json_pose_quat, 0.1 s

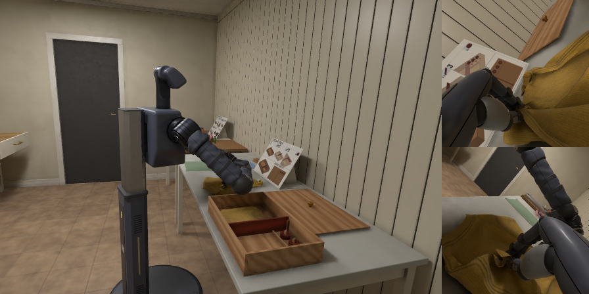R 447 3 44, 5 46 -88, 0 89 47, 0, tips 15 37 125, 22 51 126, 7 51 127, -13 47 122, -28 48 109. L 693 74 42, 38 -34 -86, -30 84 -46, 0, tips 14 -38 125, 21 -52 126, 5 -50 126, -13 -47 122, -28 -49 110. Base. Camera -450 -1250 605, 55 81 -21, 83 -56 4
{"right": {"position": [0.447, 0.003, 0.044], "rotation": [0.025, 0.004, 0.971, 0.239], "gripper": 0.000, "thumb": [0.015, 0.037, 0.125], "index": [0.022, 0.051, 0.126], "middle": [0.007, 0.051, 0.127], "ring": [-0.013, 0.047, 0.122], "little": [-0.028, 0.048, 0.109]}, "left": {"position": [0.693, 0.074, 0.042], "rotation": [0.159, -0.193, 0.945, -0.212], "gripper": 0.000, "thumb": [0.014, -0.038, 0.125], "index": [0.021, -0.052, 0.126], "middle": [0.005, -0.050, 0.126], "ring": [-0.013, -0.047, 0.122], "little": [-0.028, -0.049, 0.110]}, "base": [0.000, 0.000, 0.000]}

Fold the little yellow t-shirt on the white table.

{"right": {"position": [0.447, 0.009, 0.039], "thumb": [0.020, 0.076, 0.104], "index": [0.018, 0.029, 0.115], "middle": [0.005, 0.038, 0.119], "ring": [-0.013, 0.047, 0.121]}, "left": {"position": [0.695, 0.069, 0.039], "rotation": [0.159, -0.197, 0.943, -0.214], "thumb": [0.017, -0.059, 0.117], "index": [0.020, -0.038, 0.121], "middle": [0.005, -0.043, 0.123]}}
